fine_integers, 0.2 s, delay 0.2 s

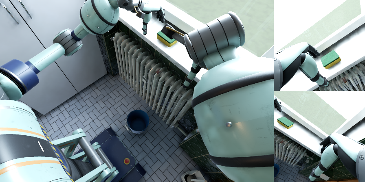R 572 -132 1200, 0 0 -100, 100 0 0, 96, tips 15 -12 123, 21 106 124, 4 106 125, -13 107 122. L 705 183 1107, 17 -4 -98, -98 3 -18, 86, tips 15 4 124, 21 -97 126, 4 -97 125, -12 -98 122. Camera 269 -204 1554, 31 36 -88, 75 -66 0
57232,-13234,120036,22209,22194,-20,9600,1493,-1203,12306,2112,10565,12424,394,10633,12532,-1256,10668,12163,70458,18264,110651,-21055,21875,-2305,8623,1512,392,12423,2101,-9715,12571,411,-9747,12525,-1246,-9816,12156

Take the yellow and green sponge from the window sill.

57225,-13252,120032,22212,22204,-9,9600,1492,-1200,12307,2112,10562,12425,393,10631,12533,-1256,10666,12164,76247,14651,110446,-21579,21825,-944,8629,1519,325,12411,2098,-9728,12569,411,-9821,12523,-1249,-9834,12161
